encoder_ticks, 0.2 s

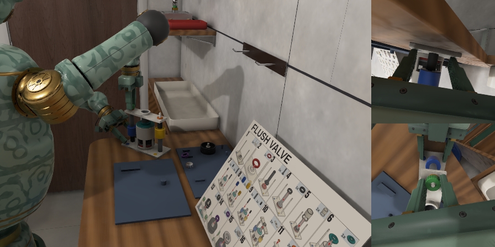R joints 131 26 -129 99 140 -77 154, 493 -149 161, 0 0 -100, 97 24 0, 25. L joints 67 10 -80 69 -80 49 -78, 494 -134 22, -9 -86 -51, 99 -10 0, 55. Torso joints 315. Base. Camera -426 -845 594, 82 41 -40, 46 -89 3
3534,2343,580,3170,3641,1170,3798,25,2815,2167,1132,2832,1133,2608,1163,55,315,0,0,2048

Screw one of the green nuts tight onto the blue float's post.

3533,2342,580,3166,3642,1169,3797,13,2815,2162,1123,2821,1126,2609,1165,55,315,0,0,2048
